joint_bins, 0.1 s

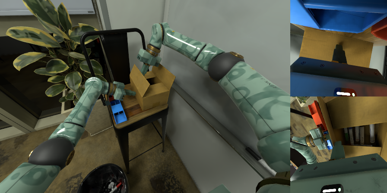R joints 109 30 -77 59 -108 109 -7, 670 -177 928, -1 44 -90, 3 -90 -44, 0. L joints 74 -8 -28 46 97 -85 -41, 664 -118 818, 3 -86 -51, 100 3 0, 0. Torso joints 169. Base. Head -21 43. Camera 225 -29 1205, 68 -26 -68, -35 -94 0

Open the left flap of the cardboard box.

128 123 129 128 128 127 133 0 128 128 128 128 128 128 128 0 128 128 128 128 128 128
